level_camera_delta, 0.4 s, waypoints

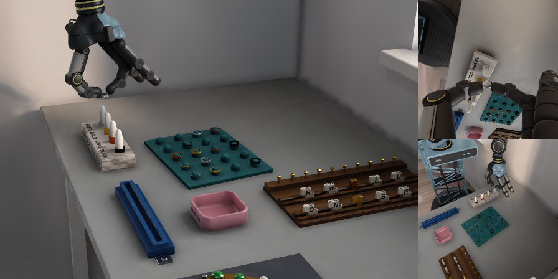R -225 510 1429, 12 99 -7, 76 -5 65, 13, tips 0 -22 158, 30 115 165, 0 15 161, -30 115 165. Base. Camera 1390, 0 40 92, 100 0 0

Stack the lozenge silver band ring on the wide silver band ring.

R495510503500500501487t500501499i500505495m500497499r500506495 B500500500
